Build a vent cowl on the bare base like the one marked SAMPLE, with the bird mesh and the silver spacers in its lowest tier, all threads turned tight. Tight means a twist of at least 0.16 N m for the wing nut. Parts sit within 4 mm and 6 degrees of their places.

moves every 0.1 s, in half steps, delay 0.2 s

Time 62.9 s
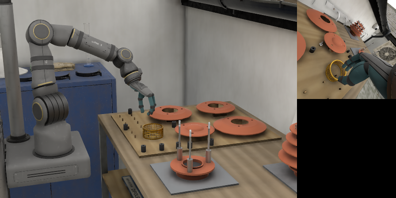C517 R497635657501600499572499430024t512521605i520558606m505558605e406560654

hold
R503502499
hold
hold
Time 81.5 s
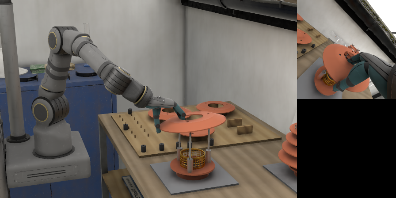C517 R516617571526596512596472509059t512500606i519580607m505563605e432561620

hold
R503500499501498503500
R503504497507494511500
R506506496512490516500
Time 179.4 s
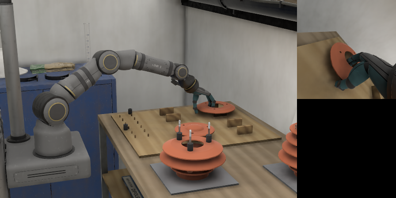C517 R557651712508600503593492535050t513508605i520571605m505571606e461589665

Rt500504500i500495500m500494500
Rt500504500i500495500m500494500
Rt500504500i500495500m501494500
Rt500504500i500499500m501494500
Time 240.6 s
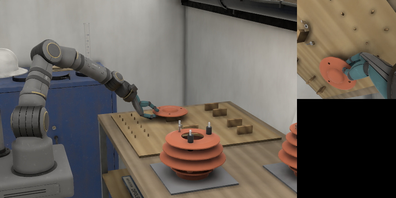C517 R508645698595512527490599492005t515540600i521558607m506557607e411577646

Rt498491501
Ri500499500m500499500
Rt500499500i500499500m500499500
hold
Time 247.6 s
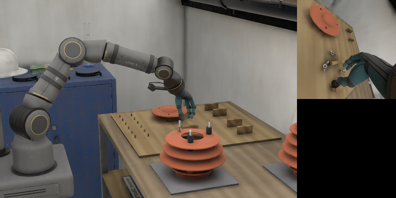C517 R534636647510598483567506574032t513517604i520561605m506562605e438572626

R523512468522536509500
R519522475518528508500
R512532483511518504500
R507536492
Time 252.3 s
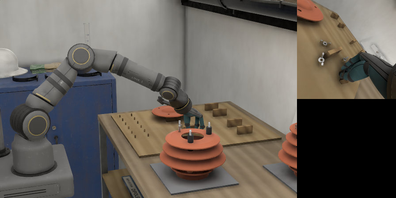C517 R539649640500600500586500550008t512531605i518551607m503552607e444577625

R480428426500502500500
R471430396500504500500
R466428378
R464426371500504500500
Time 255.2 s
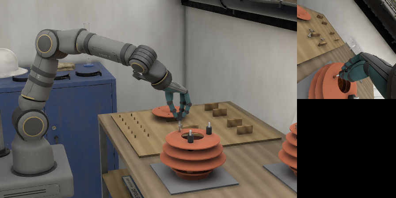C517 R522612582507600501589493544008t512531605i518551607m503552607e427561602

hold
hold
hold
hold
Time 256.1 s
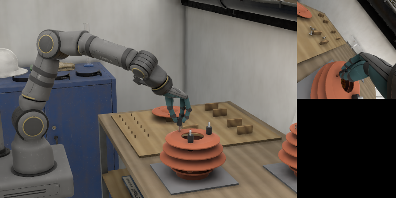C517 R522617582505600501590495544008t512531605i518551607m503552607e428561602

hold
R500506500
hold
hold
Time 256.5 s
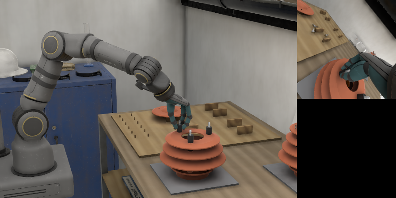C517 R522621582501600500590499544008t512531605i518551607m503552607e431563603

hold
hold
R500500500500498500500t499501499i500496499m501495498
Rt499500500i500499500m500498500
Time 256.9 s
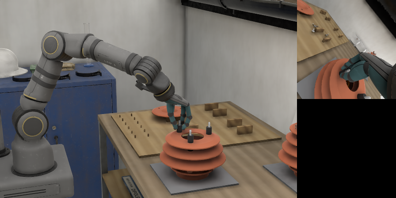C517 R522621582501600500590499544008t512531605i518551607m503552607e431563603

Rt500501500i500501500m500501500
R501496498t501500500i499502500m500502500
R501484498t500499500i499503500m500502500
R501470498499502502500t500498500i499503500m499502500
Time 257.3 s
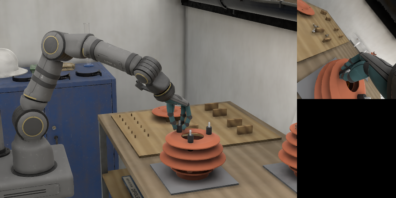C517 R522621582501600500589499545011t512529605i519552607m502553608e431563603

R500462500t500495499i500505499m500505499
R500462500t501491499i501507499m501508498
R500474500500500500500i502505499m502505498
Rm502501499
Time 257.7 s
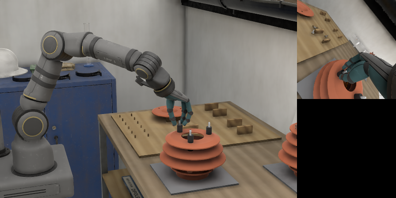C517 R522617582500600500590500544017t512526605i518556606m502557607e431562603

Rt500498500m502499500
Ri501500500
R502498501
hold
R502496501t500503500i500496500m500496500
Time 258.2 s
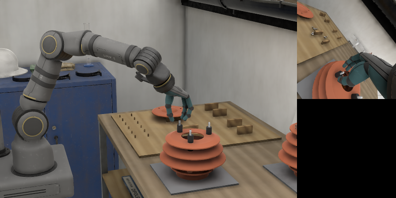C517 R522615582500600500590500545028t513519604i520560606m505560606e430562603

R500484500t500505500i500494500m500494500
R500466500i500494500
R501438498t500504500m500496500e501500504
R501418498t500503499i499497499m500497499
R500422500t500501500i500499500m500499500
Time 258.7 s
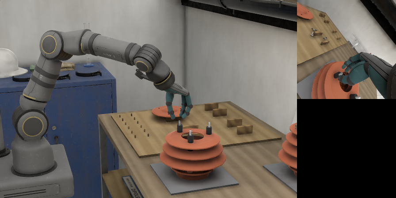C517 R522612582500600500590500545018t513524604i520554606m505554606e430562603

R500438500t500503499i500498499m500498499
R500462500t501507498i500496499m500496498
Rt500499500i500499500m500499500
Rt500498501i500502501m500502501
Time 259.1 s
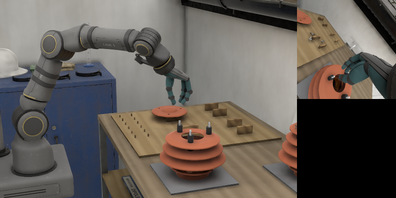C517 R522600582500600500590500545013t513526604i520552605m505552605e430562603

hold
hold
hold
hold
R501500504502502501500
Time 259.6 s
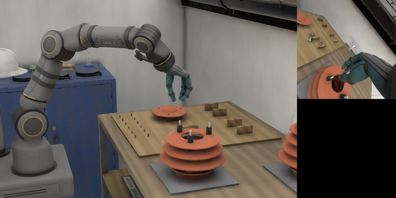C517 R522599582500600500590500545015t513526604i520553606m505553606e431562603

R503502511505506504500
R503504522510512508500
R504504533515518511500
R505506544518524514500
R505506554524530518500e494498504
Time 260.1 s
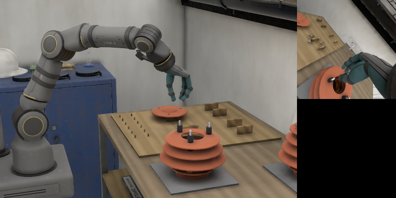C517 R522599584498600503591501541015t513526604i520553606m505553606e431562603

R506506565527538521500e492496504
R506506573531544523500e491496503
R506506584534548526500e491498508
R505506594537554529500e491498510
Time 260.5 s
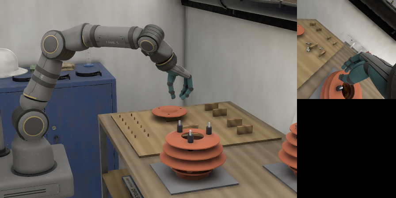C517 R523600593490598516596505526015t513526604i520553606m505553606e431562604

R505506601538558531500e492498510
R503506606539562534500e490498511
R501506612539566536500e490498511
R500504616540570538500e490496511
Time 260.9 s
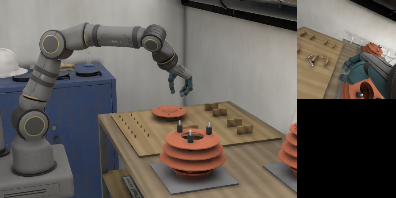C517 R523601608484591538598518500015t513526604i520553606m505553606e429562605

R497502619540574538500e488496511
R495502620540576538500e487496513
R491502619538578538500e486496512
R487500618538578538500e486498512
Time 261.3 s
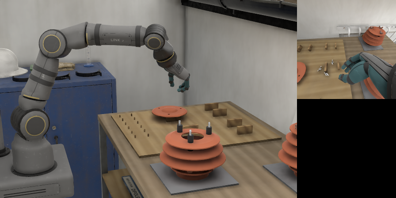C517 R523601627486577562587540471015t513526604i520553606m505553606e428561607

R484500615536578537500e486496510
R479498611536578537500e486498510
R474498607534576536500e486496510
R471498602535576535500e484498510
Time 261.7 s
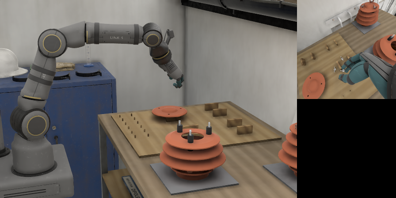C517 R522601646502561579560563450015t513526604i520553606m505553606e426561609

R467498594534572532500e485496508
R465498588532570531500e485498508
R463498581529566528500e485496506
R461498576527560528500
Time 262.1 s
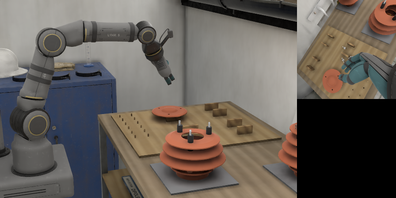C517 R518600662525548584526580446015t513526604i520553606m505553606e423561611

R461498567525556525500
R462498559524550523500
R462498551523546520500
R467498544520540517500
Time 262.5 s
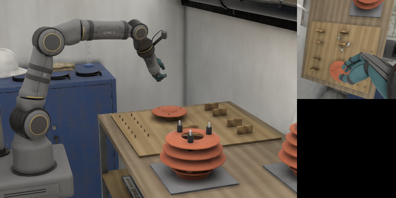C517 R513600673545541579498589455015t513526604i520553606m505553606e421560612

R471498537517534514500
R476498530513526513500
R481498521510520509500
R487498515508514507500
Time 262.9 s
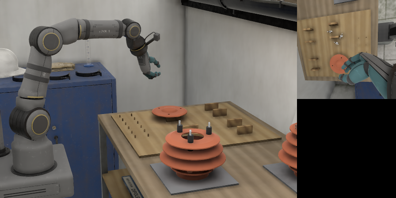C517 R508600680558538572481592466015t513526604i520553606m505553606e419560613

hold
hold
hold
hold
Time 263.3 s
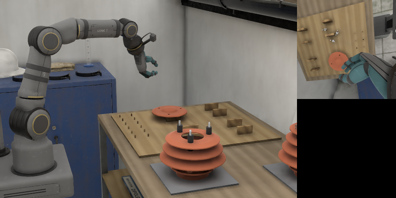C517 R506599683562537569475593472015t513526604i520553606m505553606e418560613

R501518498
R501542498
R501582498
R501616498
R501642498499500502500e518508508
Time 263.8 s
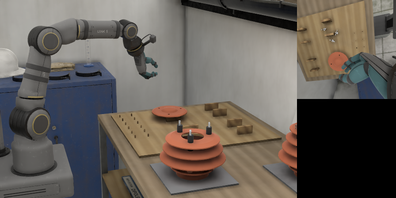C517 R506601683562537569475593472015t513526604i520553606m505553606e418560613

R501652498
R501650498
R499638497
R499610497
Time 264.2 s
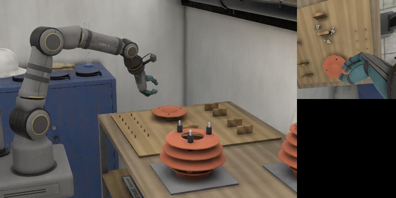C517 R506621683562537569475593472015t513526604i520553606m505553606e420561614

R499580497
R501546496
hold
R501506498
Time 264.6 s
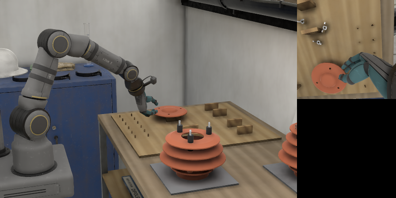C517 R506640683562538569475593472015t513526604i520553606m505553606e425563618

hold
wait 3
R503512503
R508524509
R515532519
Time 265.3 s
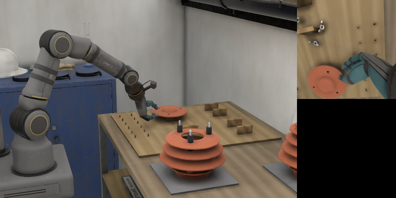C517 R505643683562538569475593472015t513526604i520553606m505553606e426563619

R524530529501500498500
R529520533
R531510533
R525502525503500497500
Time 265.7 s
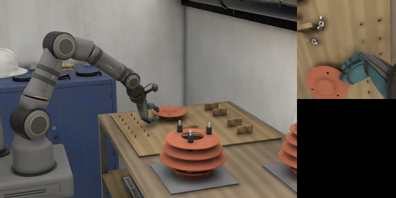C517 R508647686562538569475593472015t513526604i520553606m505553606e430567623

R516496516506500494500
R510494509509500492500
R505492504509500492500
hold
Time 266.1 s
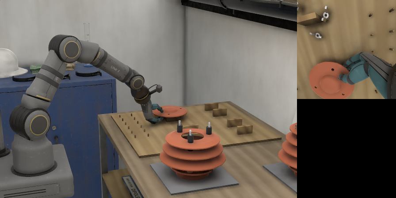C517 R511648690562536570476593473015t513526604i520553606m505553606e432569625

hold
R501498498503500499500
hold
hold
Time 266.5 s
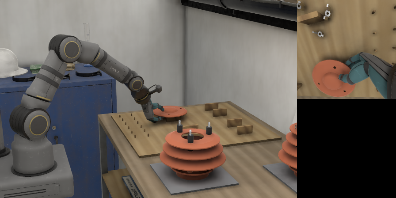C517 R512647691563531571479595476015t513526604i520553606m505553606e432568624

hold
Rt500506500
Rt503521494
Rt504524491
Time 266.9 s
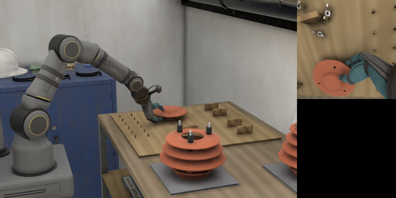C517 R512647691563531571480595477015t513526604i520553606m505553606e432568624

Rt504523489
Rt505523485
Rt504523483
Rt504522482
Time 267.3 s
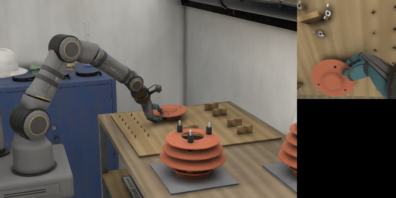C517 R512646691563530571480595477000t515544599i520556606m505554606e432568624

Rt504521482i499495499
Rt504519485i499493499
Rt504517486
Ri499491498
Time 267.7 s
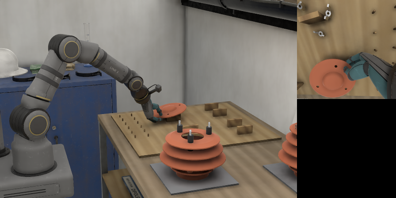C517 R512646691564530571480595477000t516549596i521560607m505557607e432568624

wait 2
R501498498505500497500
R499492497509500492500
R499484497514500488500
R499476496518500485500
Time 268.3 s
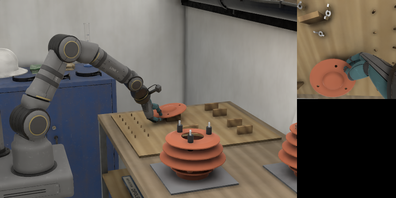C517 R512646691564529571481596478000t516549596i521559606m505557607e432568623

R501464492514500488500
R502454482511500491500
R505450453506502496500
R507452420
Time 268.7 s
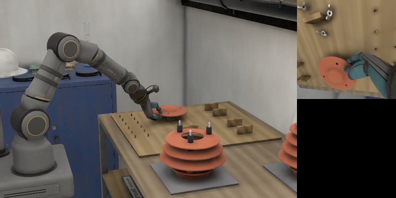C517 R512642690565519573487598486000t517551594i521560606m505559607e432566619

R510452385501504498500
R512452365
R513452355501504498500
R513452351500504500500
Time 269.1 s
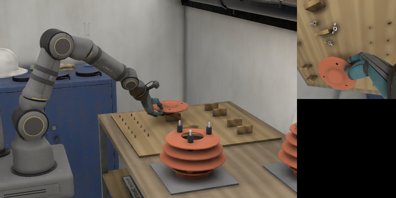C517 R513635678567517573489599488000t517551594i521560606m505560607e428562612

R513452351500504500500
R513450349500504500500
R513450349500504500500
R513450349501504498500
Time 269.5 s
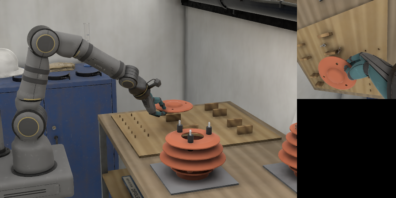C517 R515627655568517571489599488000t517551594i521560606m505560607e419559603

R513452351501504498500
R513452351500506500500
R515452349500506500500
R515454349
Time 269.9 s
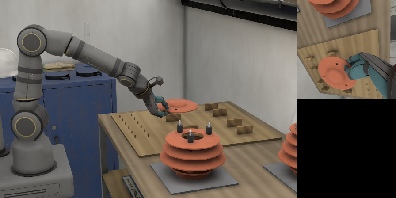C517 R516620632570516570489599488000t517551594i521560606m505560607e412557600

R514458347500504500500
R514464347499504497500
R513470344499506497500
R515474345
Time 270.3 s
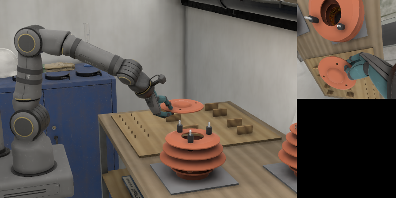C517 R519613608572517568488599488000t517551594i521560606m505560607e412557598

R515480343500506500500
R515484345500506500500
R513490357
R509496375
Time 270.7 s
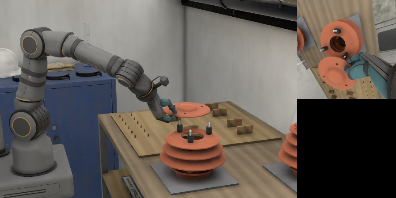C517 R521609584573517566489599488000t517551594i521560606m505560607e418558594

R507506408501504498500
R504512442
R503512472
hold
